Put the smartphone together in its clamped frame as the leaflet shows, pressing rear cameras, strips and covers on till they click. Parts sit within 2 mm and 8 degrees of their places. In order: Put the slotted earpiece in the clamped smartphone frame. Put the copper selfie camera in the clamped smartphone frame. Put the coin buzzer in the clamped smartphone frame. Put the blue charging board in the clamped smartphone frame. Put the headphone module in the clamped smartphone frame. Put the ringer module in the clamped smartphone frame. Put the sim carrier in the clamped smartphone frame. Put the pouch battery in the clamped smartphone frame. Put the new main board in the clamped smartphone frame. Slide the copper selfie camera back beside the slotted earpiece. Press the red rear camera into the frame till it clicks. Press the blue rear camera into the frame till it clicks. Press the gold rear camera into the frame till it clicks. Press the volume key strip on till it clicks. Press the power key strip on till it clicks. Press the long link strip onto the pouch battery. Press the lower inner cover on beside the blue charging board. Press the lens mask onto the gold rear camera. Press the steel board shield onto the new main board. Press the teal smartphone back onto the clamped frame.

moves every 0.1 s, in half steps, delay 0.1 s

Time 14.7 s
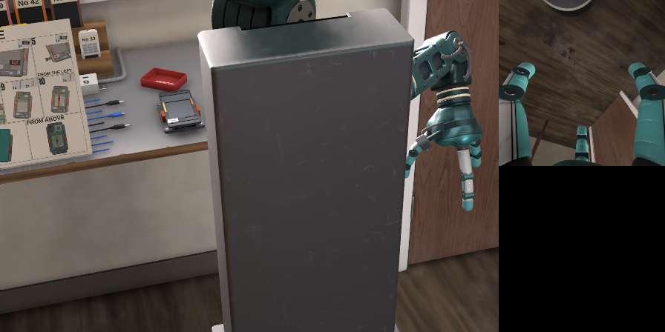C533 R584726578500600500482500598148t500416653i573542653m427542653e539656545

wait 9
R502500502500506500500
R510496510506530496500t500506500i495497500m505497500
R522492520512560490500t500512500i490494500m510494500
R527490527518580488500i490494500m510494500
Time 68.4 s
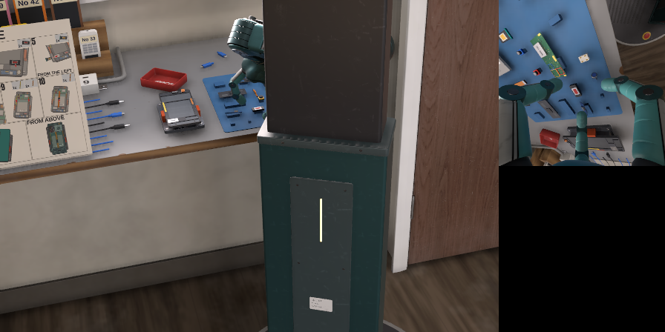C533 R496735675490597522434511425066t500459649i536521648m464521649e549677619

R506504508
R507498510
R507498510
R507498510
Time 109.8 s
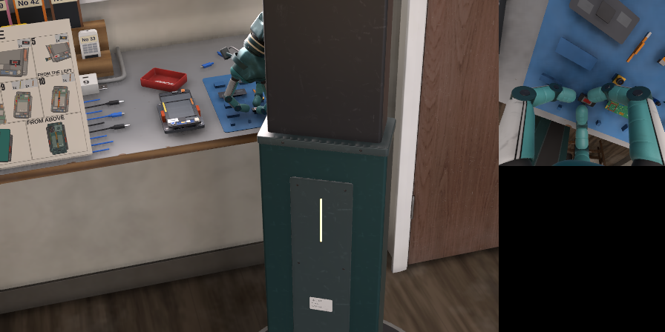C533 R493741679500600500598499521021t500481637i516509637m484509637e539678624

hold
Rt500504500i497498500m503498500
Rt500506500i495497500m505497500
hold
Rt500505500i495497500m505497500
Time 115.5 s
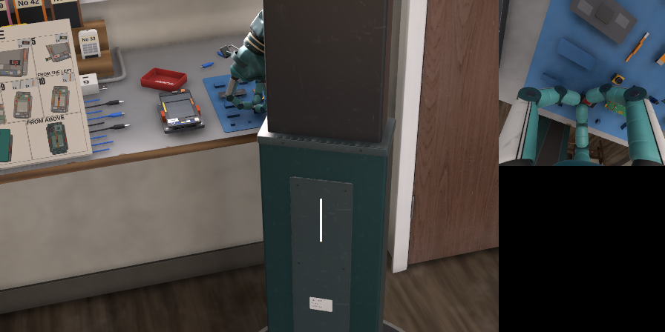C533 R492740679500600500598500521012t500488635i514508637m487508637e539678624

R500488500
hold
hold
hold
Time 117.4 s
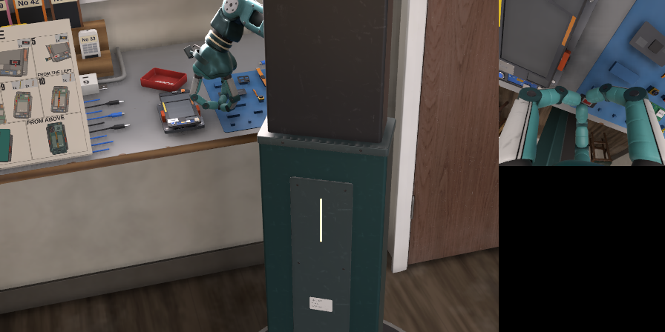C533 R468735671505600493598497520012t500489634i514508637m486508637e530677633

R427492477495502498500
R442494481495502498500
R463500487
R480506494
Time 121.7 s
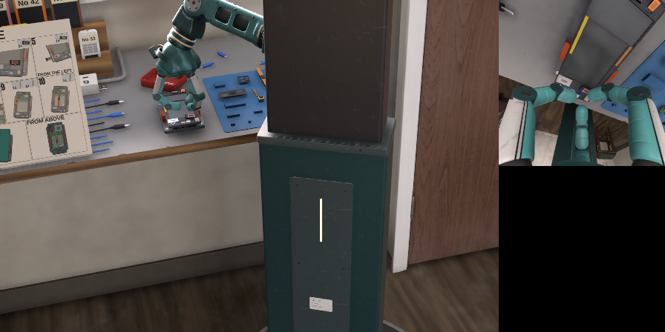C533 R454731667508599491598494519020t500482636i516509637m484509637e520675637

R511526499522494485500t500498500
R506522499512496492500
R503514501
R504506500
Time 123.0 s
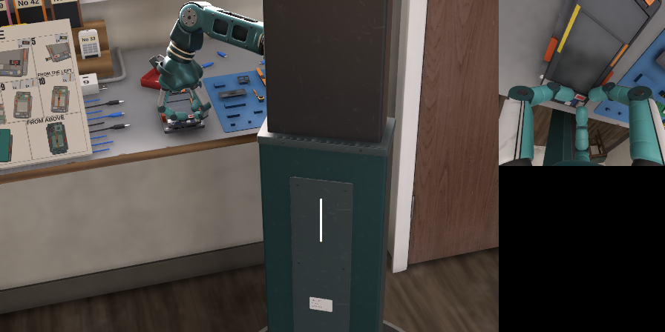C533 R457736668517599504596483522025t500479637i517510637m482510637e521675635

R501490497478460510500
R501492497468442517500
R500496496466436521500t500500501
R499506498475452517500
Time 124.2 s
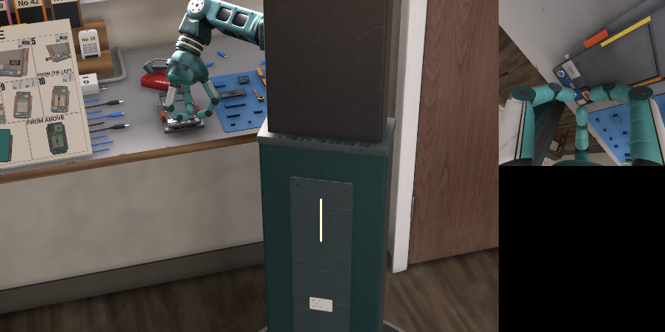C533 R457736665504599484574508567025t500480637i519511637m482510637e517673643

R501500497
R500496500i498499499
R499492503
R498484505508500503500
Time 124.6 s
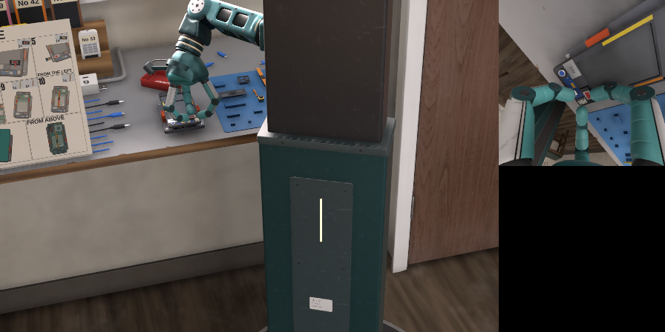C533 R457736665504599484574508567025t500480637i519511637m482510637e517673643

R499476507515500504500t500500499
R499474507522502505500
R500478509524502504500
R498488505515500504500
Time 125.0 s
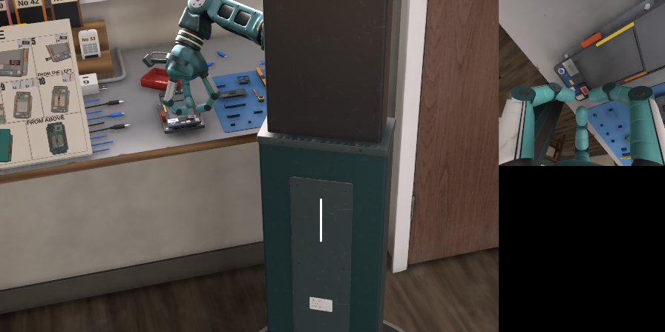C533 R457731667501600496574502567024t500480636i517510636m482510637e521675638

R499496503505500502500
hold
hold
R516498510501504497500t500497500i503502500m498501500
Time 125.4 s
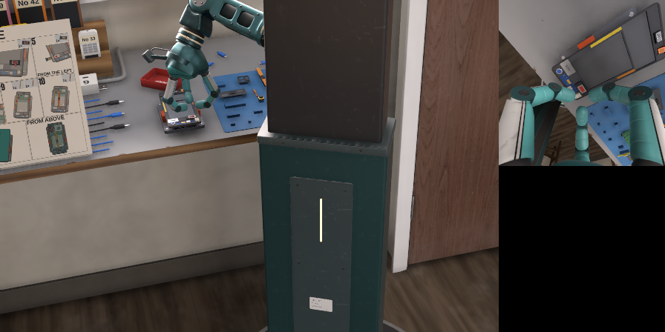C533 R457730667500600500574500567024t500480636i517510636m482510637e521675638

R536496520500510496500t500491500i508504500m493504500
R560498533499518494500t500487502i512507503m488507502
R581502543500524491500t500486508i514508510m486508509
R594504553501528488500t500489509m489506509
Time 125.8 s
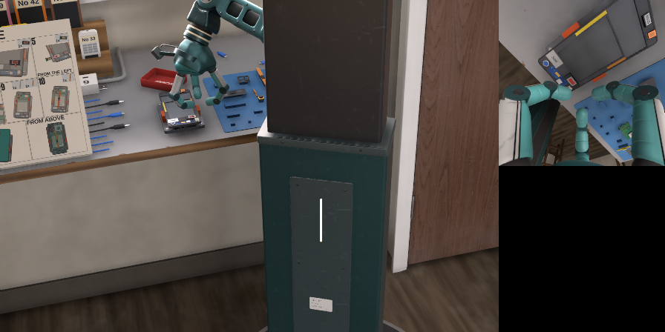C533 R466730672503600500580498560043t500470637i525515638m474515638e526676637

R600504556502528486500
R603502557502530486500
R605504556505530487500
R603504557505530487500
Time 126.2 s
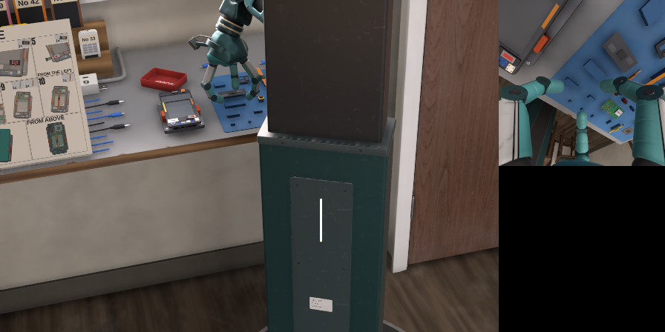C533 R485731682511599499589491544061t500462646i534519646m466520646e531677636

R603504557505528487500
R603502557506528486500
R603504557506530486500t500499500
R600504556506528486500
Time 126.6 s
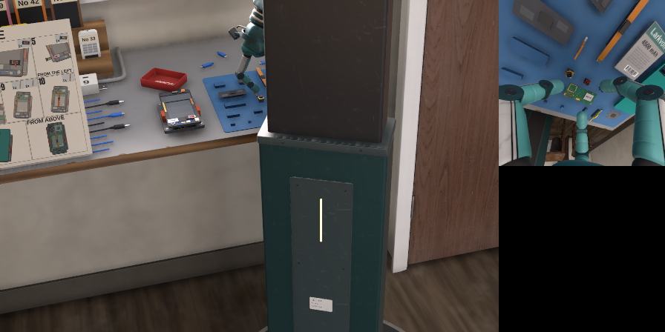C533 R509731695520598499596481521062t500461646i534519646m466520646e535677638

R597504553506526486500
R587502547507524488500
R572502539506520490500
R549504528505514491500
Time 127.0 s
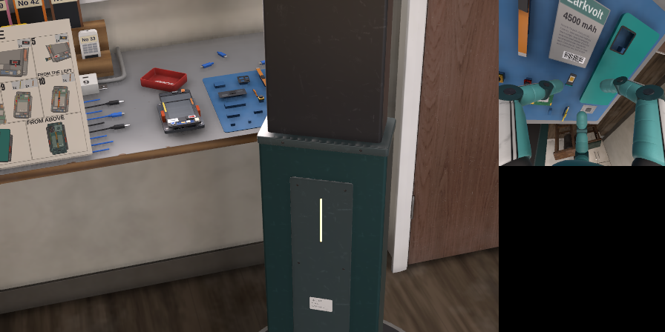C533 R529732705528596498596472502062t500461646i534519646m466520646e537676642

R531506518504508494500
R514506506
hold
hold
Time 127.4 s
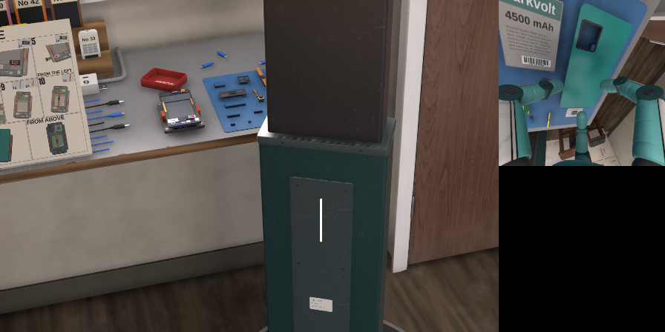C533 R535733709531595498595469496062t500461646i534519646m466520646e538676643

R500500500
hold
R500508500
R498514501502502499500
R498516501
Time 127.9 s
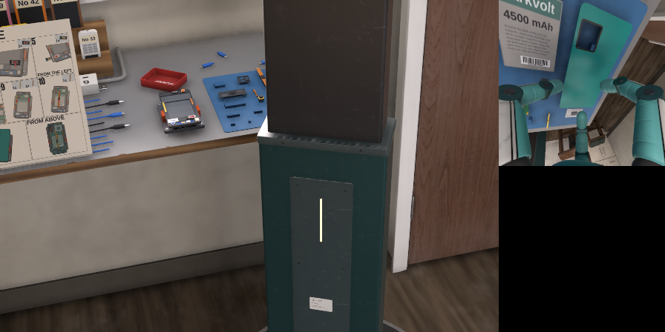C533 R535734709531595499595469496062t500461646i534519646m466520646e538676643

R500516500
R500512500
R500508500
R503504501
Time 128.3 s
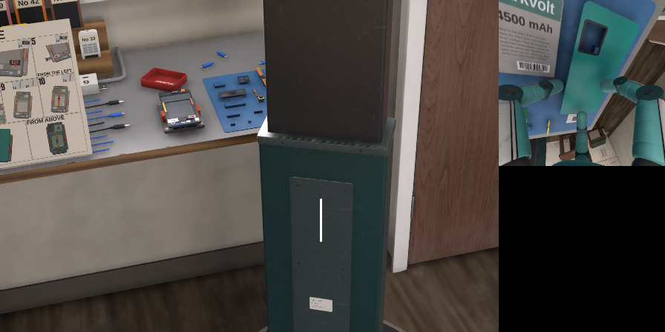C533 R535737709531595499595469496062t500461646i534519646m466520646e538676643

R505502502
R508500503
R510500502
R512500503
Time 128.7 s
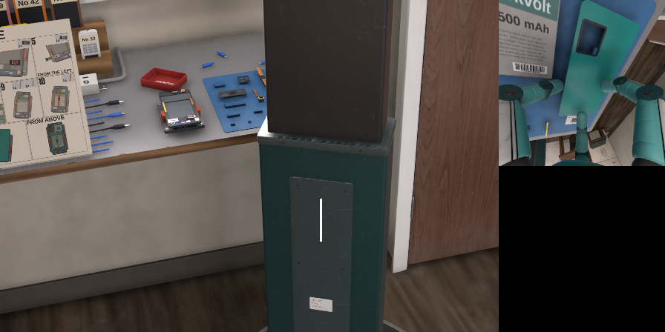C533 R536738709531595499595469495062t500461646i534519646m466520646e538676643

R514500502
R515500504
R512500503
R511500504
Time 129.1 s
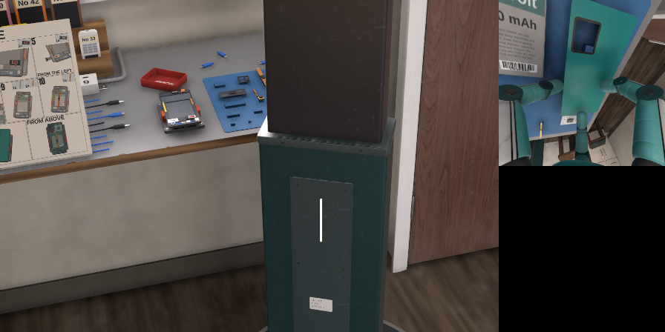C533 R538738710531595499595469495062t500460646i534519646m466520646e539676643

R510500502
hold
hold
R497496499
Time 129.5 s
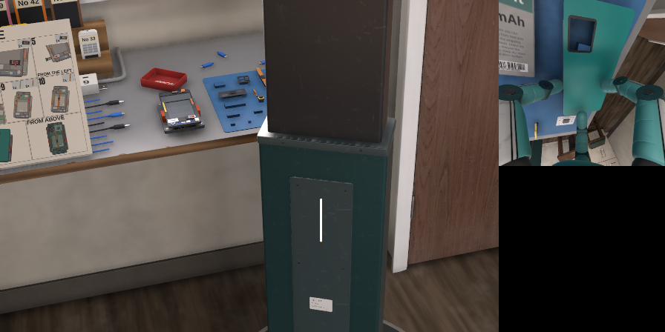C533 R540738710531595499595469495062t500460646i534519646m466520646e539676644

R495492498t500502497i498499496m502499496
R495488498t500507492i493496490m507496490
R495486498499502503500t500512491i490494491m510494491
R487488495502508508500i491495494m510494494
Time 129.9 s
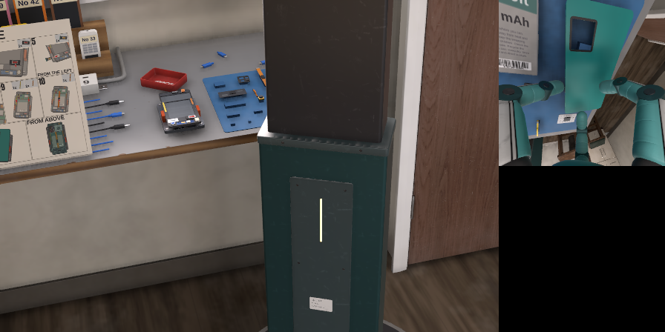C533 R539736710531595499595469495052t500465641i529517640m471517640e539676643

R478494491503514512500i492495498m509495498
R470500483506518517500t500502500
R465502482507520519500t500503500i496497500m504498500
R464504480505522520500t500505500i496498500m504498500
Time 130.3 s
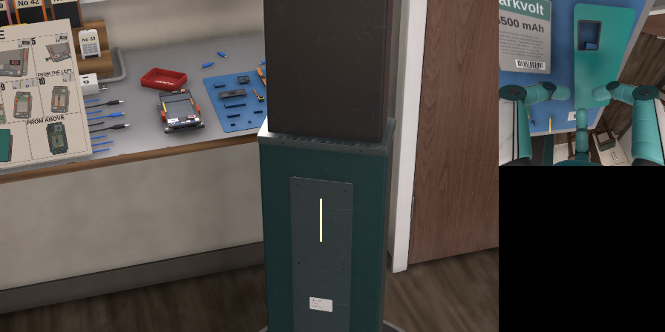C533 R534735707521598499596479484032t500473637i520512636m480511636e539677638

R464504484502520519500t500506500i496498500
R469504486502518519500
R472502487503516516500t500504500
R477502489502514513500t500502498i495497497m505497497
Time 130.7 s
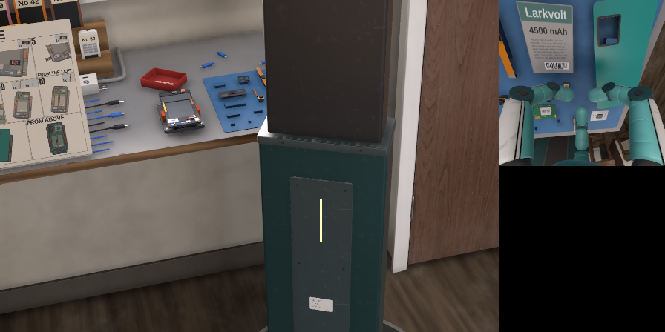C533 R527736704510600499596491472024t500479637i517510636m483510636e539677634

R481502489501512511500t500501500i500500501m501500500
R486502494502510508500t500502498i497498498m503498498
R489502496501506506500t500501501i502501502m498501502
R494500496i502501501
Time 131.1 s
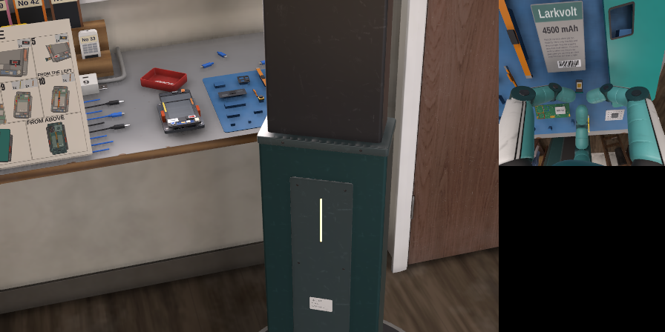C533 R522736702501600500593499463018t500481635i514508635m486508635e539678630

hold
R500500500
R500500500500502500500
hold
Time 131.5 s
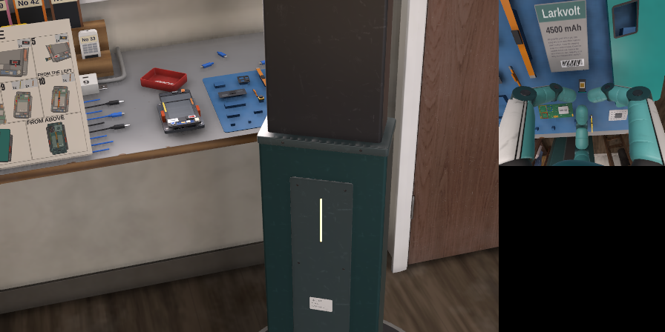C533 R522736702500600500592500462020t500482637i516509637m484509637e539678629

hold
R500514500
R500528500500498500500
R500532500
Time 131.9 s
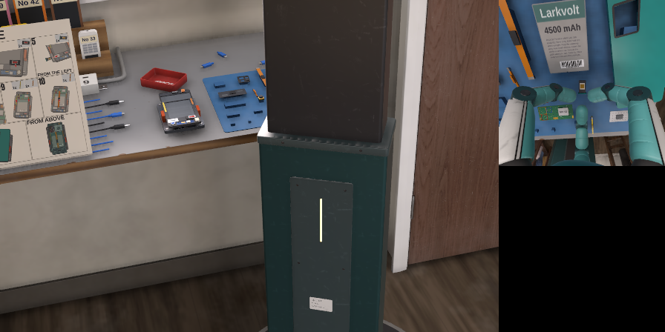C533 R522738702500600500592500462021t500482637i516509637m484509637e539678629

R502528499
R502522499
R500514500
R500508500
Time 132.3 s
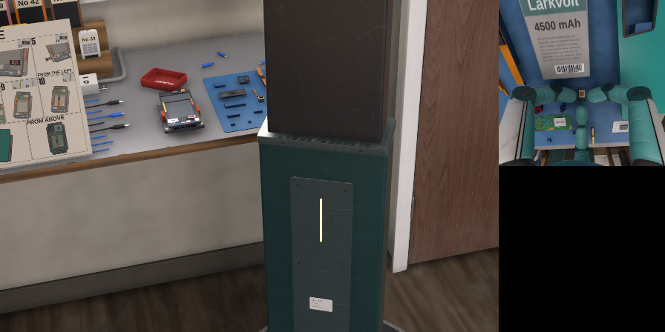C533 R522743702500600500593500462021t500482637i516509637m484509637e539678630

R500504500
hold
Rt500503500i497499500m503499500
Rt500505500i496497500m504497500
hold
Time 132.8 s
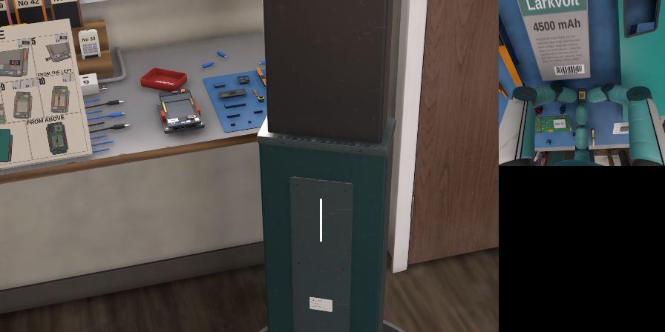C533 R522744702500600500593500462019t500483636i515509637m485509637e539678630

Rt500504500i496497500m504497500
Rt500499500i500500499m502499500
Rt500501499i497498498m503498498
Rt500503498i495497497m504498497
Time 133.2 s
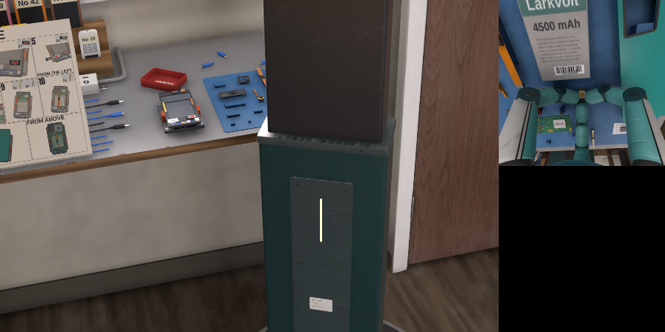C533 R522744702500600500593500462011t500486636i512507636m489506636e539678630

R500498500
R500494500i496498498
R500490500t500502499i497498498m502499499
R500488500
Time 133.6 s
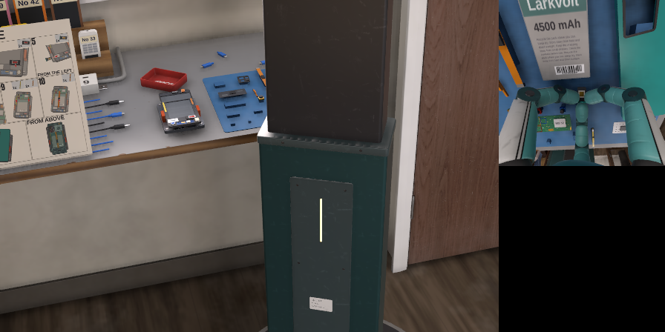C533 R522743702500600500593500462009t500487636i511507636m490506635e539678630

R500488500m501499499
R500488500
hold
hold
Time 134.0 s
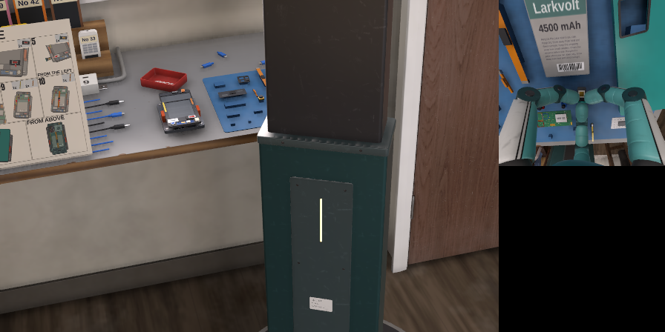C533 R522741702500600500593500462009t500487636i511507636m490506635e539678629

R500500500
hold
R497498499i496498497m502499499
R483492493t500503498
R464486486
R440488476
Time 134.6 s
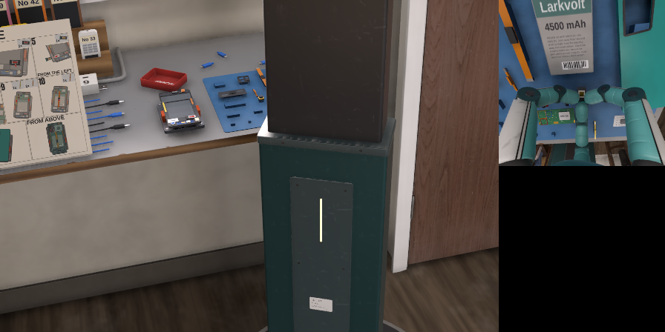C533 R519739700500600500593500462009t500487636i511507636m490506636e539678628

R421492465500494500500
R408494456500476500500
R402494454501454502500
R411496458501430502500
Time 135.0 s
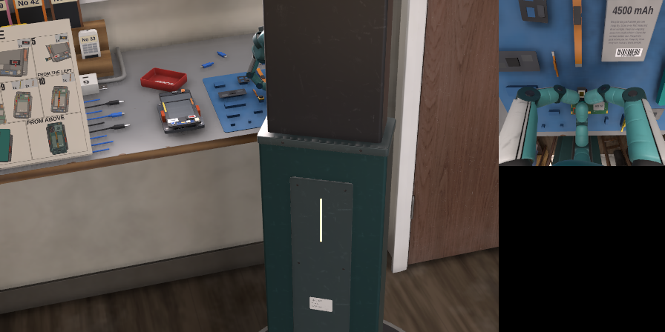C533 R500738692501600501598499478009t500487636i511507636m490506636e538678626

R425498465499412503500
R435498471498406501500
R439496474498404501500
R438496477501404502500
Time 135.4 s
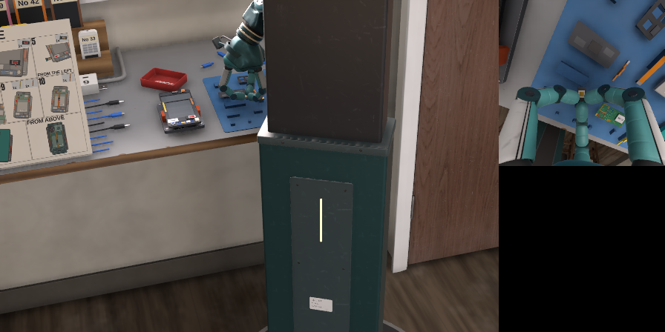C533 R487737686501600501594499534009t500487636i511507636m490506636e535678632

R436496477502404504500
R432496479503404505500
R430496483504406505500
R421496487506406504500
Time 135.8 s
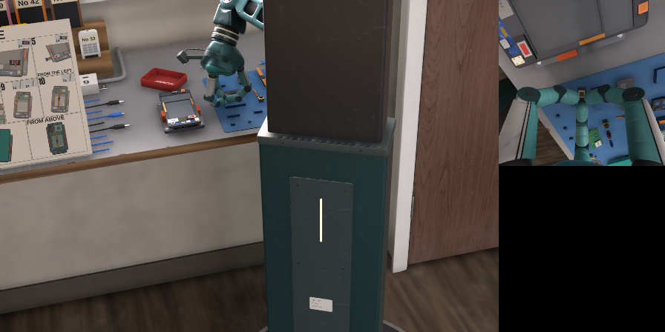C533 R471737681497600504542498591009t500487636i511507636m490506636e522674644

R413496491505406502500
R407498491504406500500
R408498489504406498500
R422498480503406496500
